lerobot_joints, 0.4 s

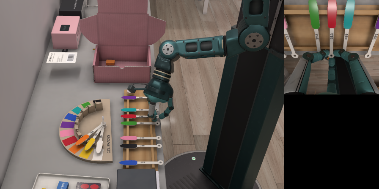R joints 46 -17 93 41 -67 94, 266 -97 26, 0 0 -100, -90 -44 0, 14, tips 0 -16 153, 13 7 153, -13 8 153. Torso joints 839. Base. Camera 869 624 897, -46 -62 -64, -82 58 3
{"j1.pos": 46.1, "j2.pos": -17.2, "j3.pos": 92.6, "j4.pos": 41.3, "j5.pos": -67.5, "j6.pos": 94.0, "grip.pos": 10, "thumb_x.pos": 0.0, "thumb_y.pos": -16.3, "thumb_z.pos": 152.7, "index_x.pos": 12.8, "index_y.pos": 7.4, "index_z.pos": 152.9, "middle_x.pos": -13.2, "middle_y.pos": 7.6, "middle_z.pos": 152.6, "t1.pos": 839.0, "forward.pos": 0.0, "left.pos": 0.0, "turn_left.pos": 0.0}

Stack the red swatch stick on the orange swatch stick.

{"j1.pos": 46.5, "j2.pos": -18.5, "j3.pos": 98.6, "j4.pos": 41.7, "j5.pos": -70.5, "j6.pos": 94.6, "grip.pos": 0, "thumb_x.pos": 0.0, "thumb_y.pos": -13.6, "thumb_z.pos": 150.7, "index_x.pos": 8.1, "index_y.pos": 4.6, "index_z.pos": 150.4, "middle_x.pos": -8.7, "middle_y.pos": 4.9, "middle_z.pos": 150.1, "t1.pos": 839.0, "forward.pos": 0.1, "left.pos": 0.0, "turn_left.pos": 0.0}
